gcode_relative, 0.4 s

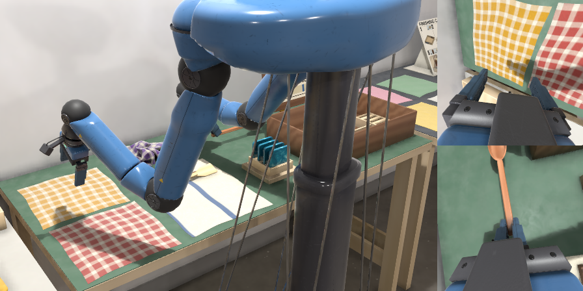R 574 -374 859, -17 -51 -85, -97 25 4, 14. L 562 274 959, 40 -9 -91, -89 21 -41, 94. Base. Camera -681 1035 1678, 60 -68 -42, -75 -66 -1

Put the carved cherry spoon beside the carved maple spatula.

T1 G91 G1 X9.2 Y63.4 Z11.4 A-0.7 B-2.8 C0.1 S0.2
T2 G91 G1 X2.0 Y12.7 Z-0.6
